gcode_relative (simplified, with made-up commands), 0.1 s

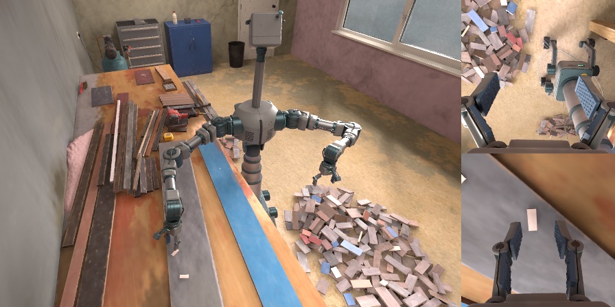R 593 -558 831, 14 -16 -98, -72 -70 1, 44. L 440 279 923, 0 0 -100, 0 -100 0, 96. Base. Camera 1377 -435 1950, -78 16 -61, 20 98 0

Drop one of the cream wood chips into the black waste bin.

T1 G91 G1 X3.1 Y0.6 Z-7.7
